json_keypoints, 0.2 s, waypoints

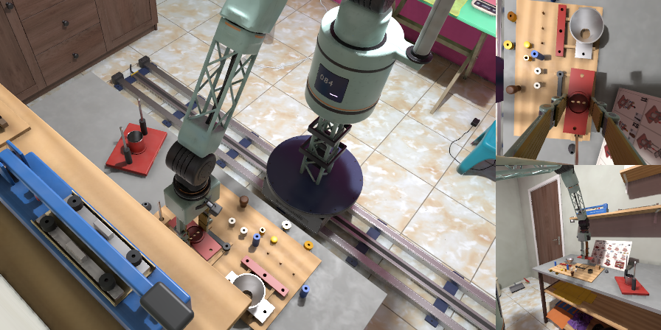R 883 44 128, 1 0 -100, 100 -6 1, 57. Camera 1284 482 1262, -49 -34 -80, -65 76 7
{"arm": {"points": [881.8, 43.8, 248.4, 844.2, 46.0, 128.0, 921.5, 41.6, 128.7]}}

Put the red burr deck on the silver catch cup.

{"arm": {"points": [871.8, 8.7, 299.4, 838.1, 13.3, 179.5, 904.8, 4.2, 179.3]}}
